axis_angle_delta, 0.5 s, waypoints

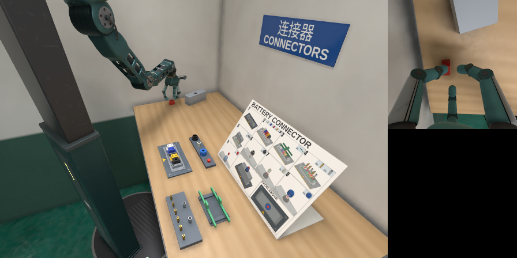R 580 179 863, 0 0 -100, -84 -54 0, 39, tips 0 -20 153, 17 10 152, -39 22 152. Base. Camera -277 -715 1432, 63 53 -56, 63 -77 -2

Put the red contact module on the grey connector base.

position: 0.8 1.3 -0.6; rotation: 0.51 -0.83 0.23 0.5; gripper: 4.0; thumb: 0.0 0.0 0.0; index: 0.0 0.0 0.0; middle: 0.0 0.0 0.0
base: 0.0 0.0 0.0
